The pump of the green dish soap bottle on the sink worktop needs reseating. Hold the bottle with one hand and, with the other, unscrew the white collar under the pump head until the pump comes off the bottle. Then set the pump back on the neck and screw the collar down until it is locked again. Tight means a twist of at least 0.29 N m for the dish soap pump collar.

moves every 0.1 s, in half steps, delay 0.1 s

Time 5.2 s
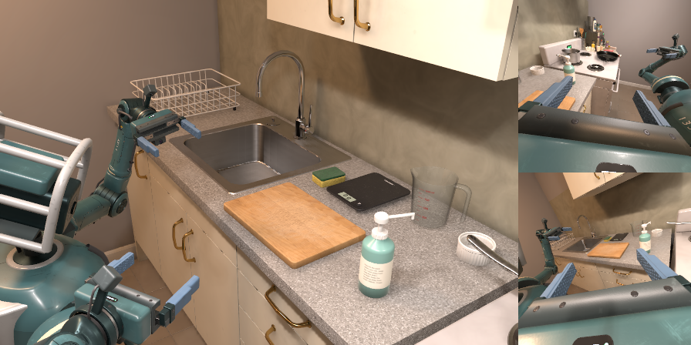C527 R464620405541508591591506458110e481678341 L451618522566513426425511434110e389682566

hold
R500498500 L500496500
R500490500e500490500 L500490500e500490500
R500478500e500478500 L500480500e500480500
R500470500e502468502 L500470500e498470500
R500462500e500462500 L500460500e500460500
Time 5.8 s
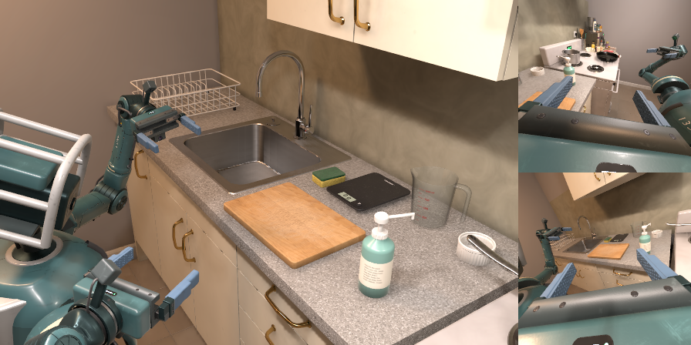C527 R464617405541508591591506458110e481676341 L451615522566513426425511434110e389679566

R500452500e496454496 L500452500e502454500
R500448500e494448494 L500448500e504450500
R500454500e498454498 L500454500e502454500
R500456500e500456500 L500456500e500456500
R500458500e500458500 L500458500e500458500
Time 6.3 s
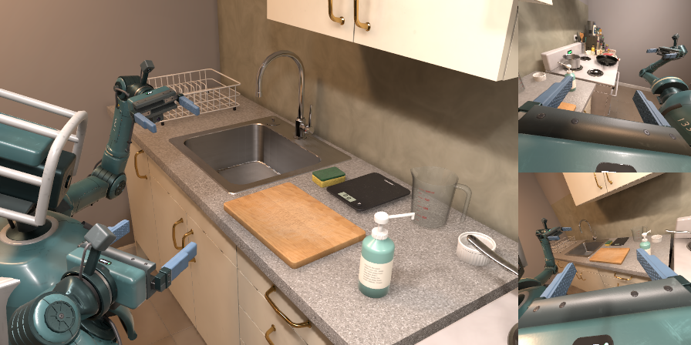C527 R464603405541508591591506458110e480661340 L451601522566514426425511435110e390664566

R500460500e500460500 L500460500e500460500
R500462500e502462502 L500464500e498464500
R500460500e500460502 L500460500e498460500
R500458500e500458500 L500458500e500458500
R500458500e500458500 L500458500e500458500
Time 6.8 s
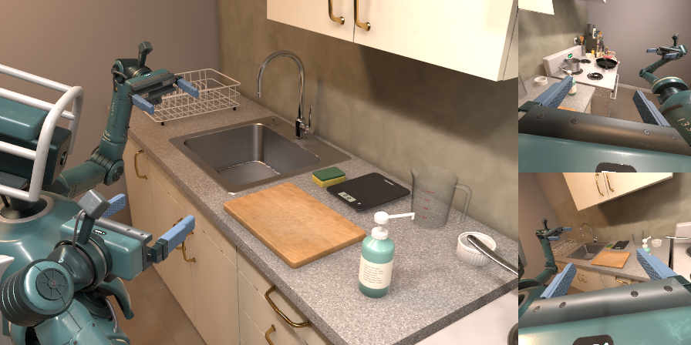C527 R464593405541508591591506458110e480652340 L451591522566513426425511434110e390655566

R500458500e500458500 L500458500e500458500
R500458500e500458500 L500456500e500456500
R500458500e500458500 L500458500e500458500
R500460500e500460500 L500460500e500460500
R500462500e500462500 L500462500e500462500
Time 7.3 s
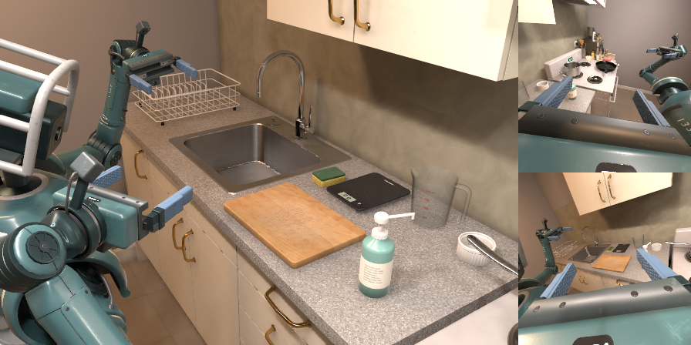C527 R464581405541508591591506458110e480640340 L451579522566514426425511434110e390644566

R500464500e502464502 L500464500e500464500
R500462500e502462502 L500464500e500464500
R500462500e500462500 L500462500e500462500
R500462500e500462500 L500462500e500462500
R500466500e502464502 L500464500e498464500
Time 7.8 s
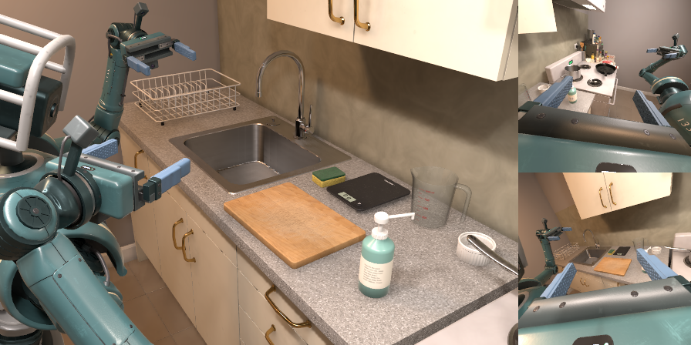C527 R464571405541508591591506458110e480630340 L451569522566513426425511435110e390633566

R500472500e504470506 L500472500e496470500
R500482500e504480508 L500482500e496480498
R500492500
hold
hold
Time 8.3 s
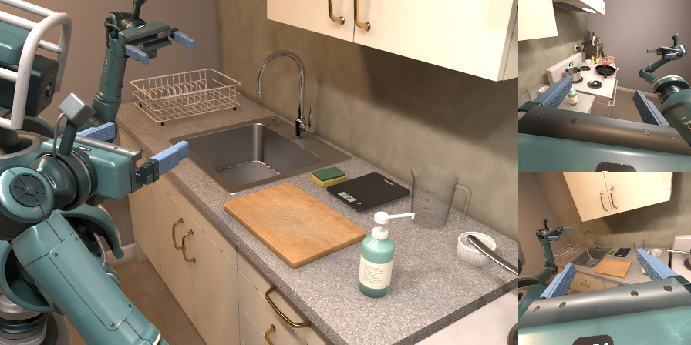C527 R464566405541508591591506458110e481623341 L451564522566513427425511434110e389627566

hold
hold
hold
Re492500494
Re483506485
Re475508481
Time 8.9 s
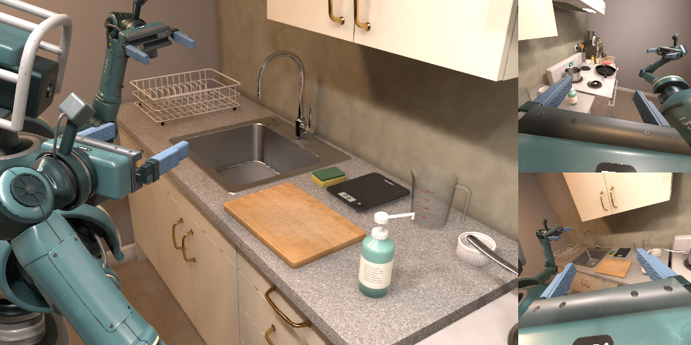C527 R464565405541508591591506458110e480624340 L451564522566513426425511434110e389627566

Re481508485
Re480504487
Re479506485
Re477506485
Re478504487
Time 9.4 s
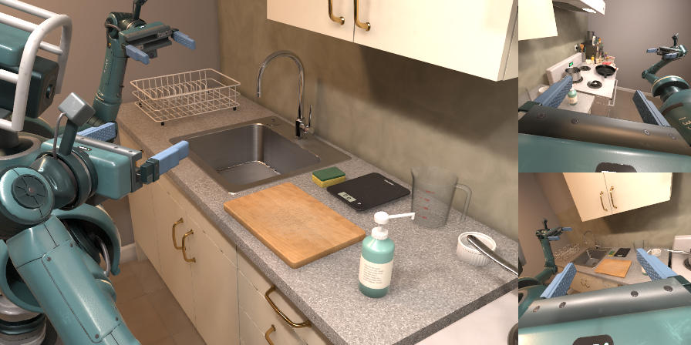C527 R464565405541508591591506459110e475626336 L451563522566513426425511434110e389627566

Re478504487
Re478504487
Re480504489
R500500504500496498500
R502502510498488496500
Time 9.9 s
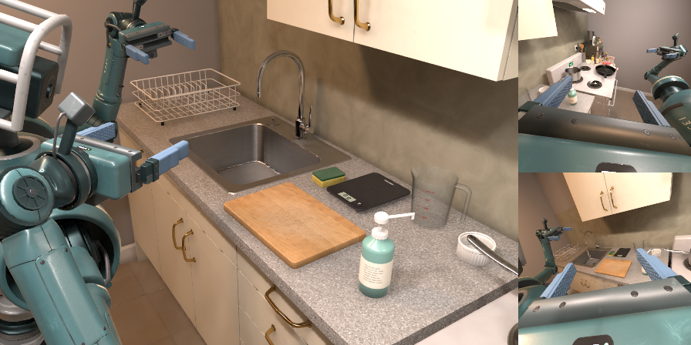C527 R464565405541508591591506459110e469627332 L451563522566514426425511434110e389627566

R503504520496478494500
R505504530496468490500
R508504540501454486500
R514504547509446484500
R528500549523442485500e497546518
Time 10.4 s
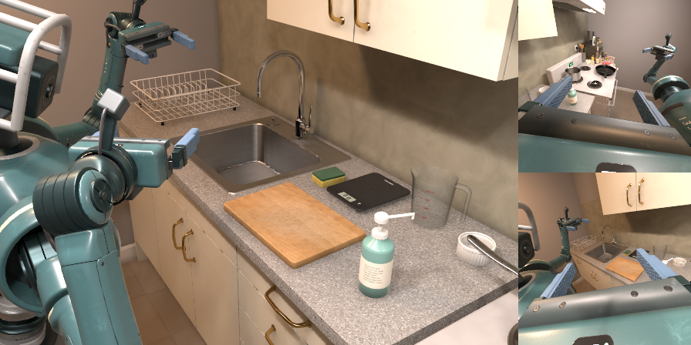C527 R465566413512506599599497488110e469633334 L451563522566513427425511434110e389627566

R540496552535442485500
R562496551546456492500
R582498547554472502500
R600508548556488510500
R612518549551504514500
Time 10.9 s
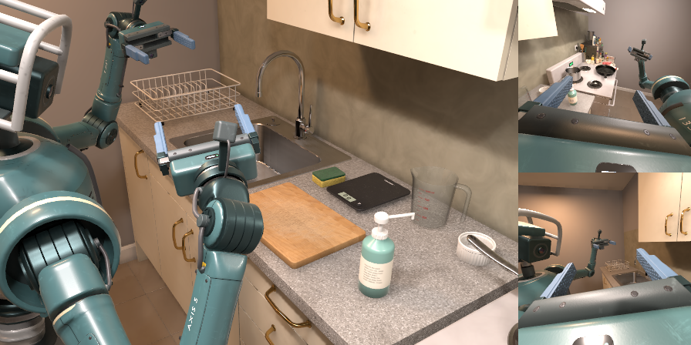C527 R481566426473467590596487524110e471646343 L451563522566514427425511434110e389627566

R618532551541516520500
R618544551531524523500
R616558549521532525500
R612572549513536525500
R606582548503538524500
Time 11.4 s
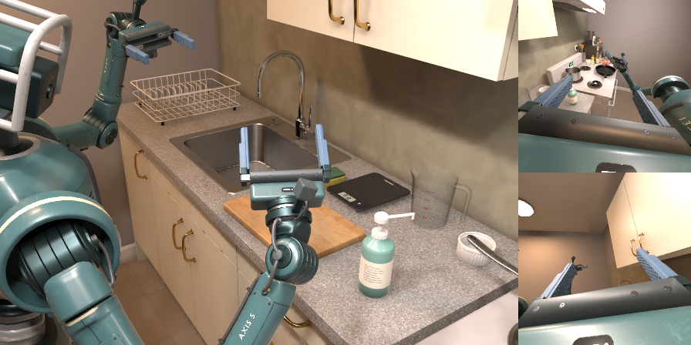C527 R513578440499437578600502502110e472664363 L451563522566514427425511434110e389627566

R600592550495538526500
R590600548489538526500
R584608545483538523500
R574614543475536521500
R564620543469532523500
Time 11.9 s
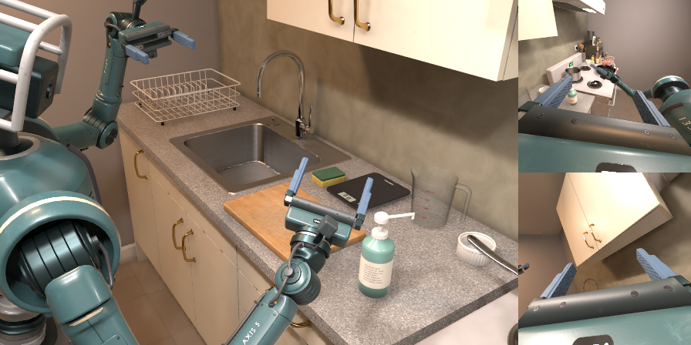C527 R538605453540448575592521467110e467671370 L451563522566514427425511434110e389627566

R554622540467528521500
R543620536465524519500
R533616531463520517500e554420454
R527610523463518515500e549430474
R517604521463514513500e544442490
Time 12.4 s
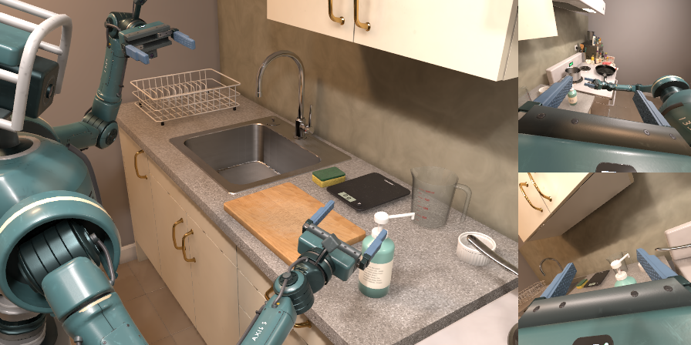C527 R550638463564481575577520440110e475658358 L451563522566514426425511434110e389627566

R511596516465510513500e536456499
R505586514468506511500
R500574512472504509500
R498564510476504507500
R498554508478502507500
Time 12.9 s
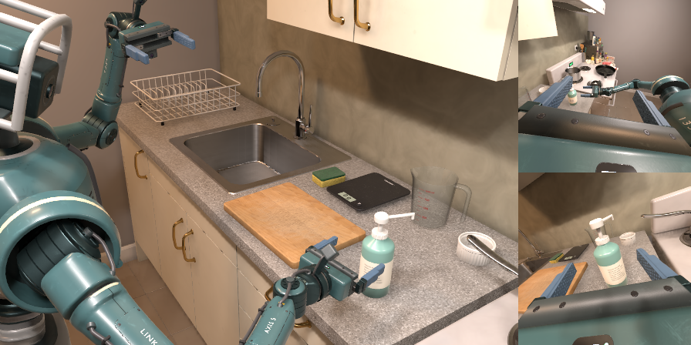C527 R552662466570509571570507429110e484647358 L451563522566513426425511434110e389627566

R498544506482500505500
R498534504486500503500
R498524504490500504500
R498514502
R500506502498500502500
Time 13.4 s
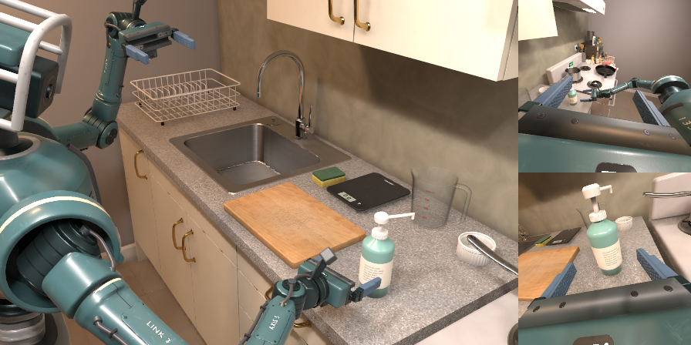C527 R551672467570522568570500428110e487645361 L451563522566513426425511434110e389627566

hold
hold
hold
R512508510
R527518523
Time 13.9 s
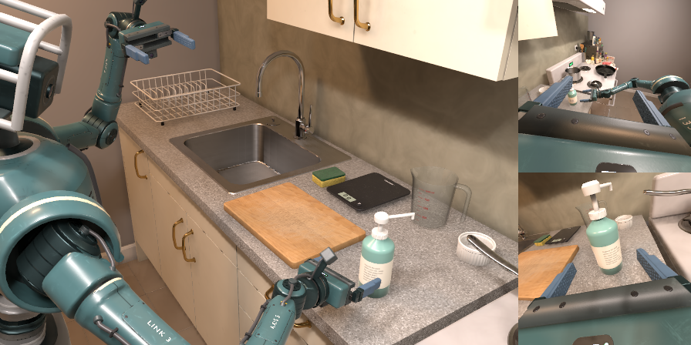C527 R552672468570522568570500428110e488645361 L451563522566513426425511434110e389627566

R546528542
R560532554500500500488
R558528554
R548522546
R535514533
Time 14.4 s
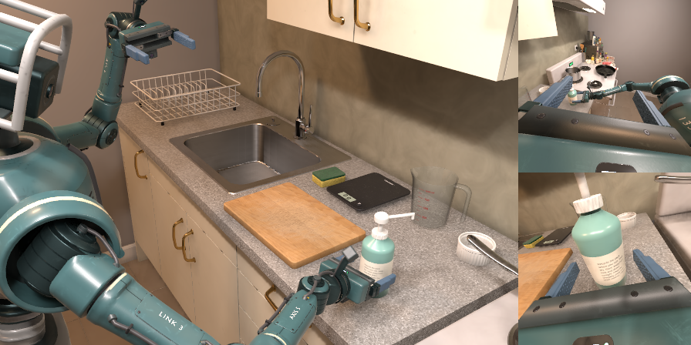C527 R565679480570522568570500428098e491650377 L451563522566514427425511434110e389627566

R521506519
R510502508
hold
hold
hold
R500500500500500500464
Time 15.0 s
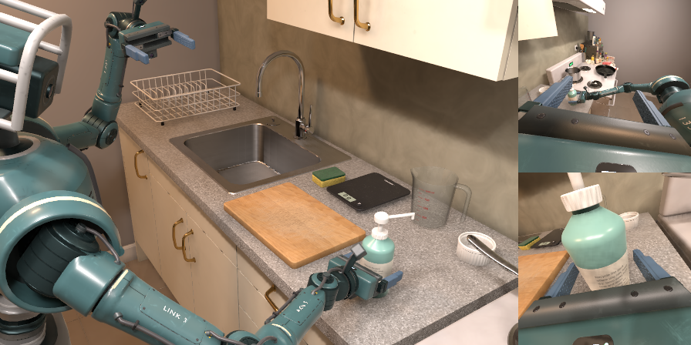C527 R569681484570522568570500428098e492651385 L451563522566513427425511434110e389627566

hold
hold
R498500502
hold
R500498500
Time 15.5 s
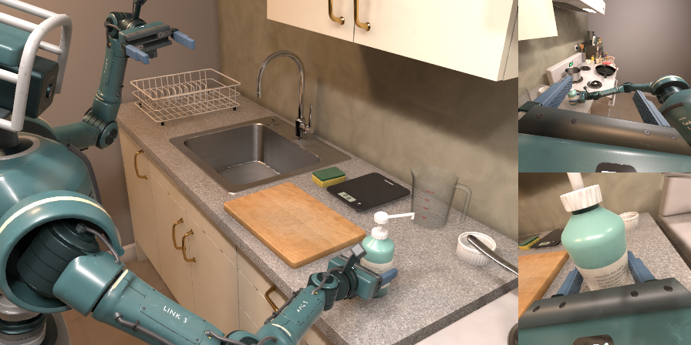C527 R569681484570522568570500428070e492651385 L451563522566514426425511434110e389627566

R500488500
R500474500
R500458500
R500456500500500500504
R500464500
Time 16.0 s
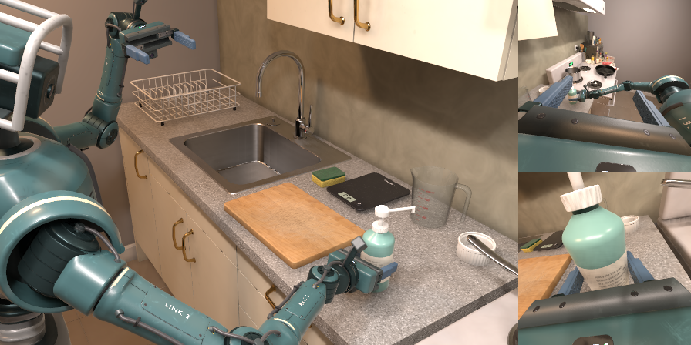C527 R569676484570523568570500428069e494648383 L451563522566514426425511434110e389627566

R500476500
R500488500
R498494500502500498500
hold
hold
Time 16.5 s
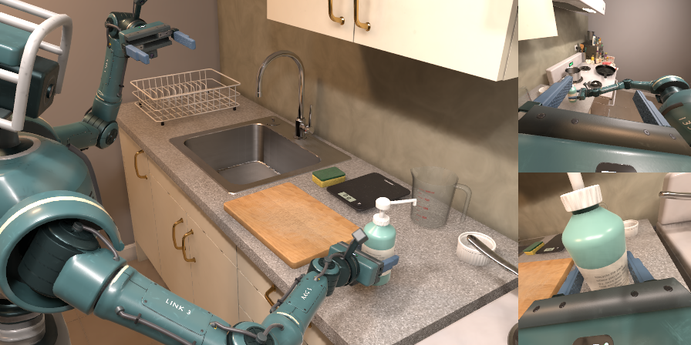C527 R569672484570523568569500428069e496644382 L451563522566514426425511434110e389627566

hold
hold
hold
R492496508 L506506502508500500497
R481496517500498500500 L514516505518502499489
R465498531500494500500 L528530507532506499500
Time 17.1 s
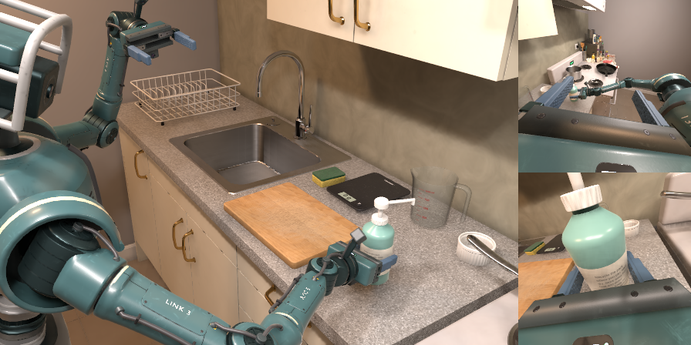C527 R568672485570522568570500428069e496645382 L452564522566517427425514435103e390626566

R450498544500490500500 L544546510546510500489
R429498561500486500500 L555560514560514500500
R415496575500484498500 L561570518568520501486
R404496586500482498500 L563574521570526501500
R398498590500480500500 L563578521568530503485e526444493
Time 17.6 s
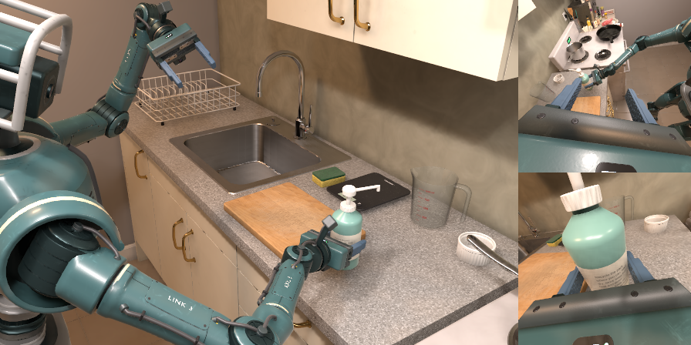C527 R550672501562522575577500437069e496646387 L466579527556552436418541461076e398618565

R396496590502480500500e499506528 L563580521568534507500e516434495
R396498588502480500500e490516556 L559580524564536509488e523432487
R403498584500482500500e486516559 L561582524560540510500e533436477
R411498578500482500500e486510559 L561584526557544514500e543440468
R421500569500484500500e488508554 L557582524553544516500e554450456
